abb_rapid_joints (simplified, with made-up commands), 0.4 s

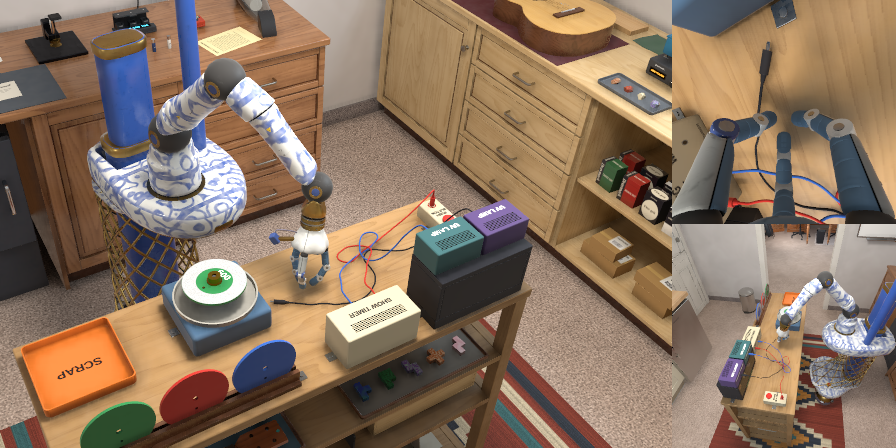R joints -5 37 13 103 -36 43 -78, 534 60 38, 15 -24 -96, -48 83 -28, 21, tips 0 -18 147, 16 9 147, -16 9 146. Torso joints 542. Base. Camera 1575 -841 1385, -55 53 -64, 66 75 5
MoveAbsJ [-5.1,37.3,12.9,102.6,-35.8,42.5,-78.2], v10, fine, tool0;
g_MoveTo 20.7;
Set_thumb [0.0,-18.3,146.6];
Set_index [16.1,9.0,146.6];
Set_middle [-16.0,9.0,146.3];
Set_torso [542.4];
Set_base [0.0,0.0,0.0];

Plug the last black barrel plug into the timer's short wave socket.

MoveAbsJ [3.8,38.5,17.7,98.3,-28.1,45.1,-89.5], v100, fine, tool0;
g_MoveTo 20.5;
Set_thumb [0.0,-18.3,146.2];
Set_index [16.2,9.2,146.6];
Set_middle [-15.4,9.5,146.9];
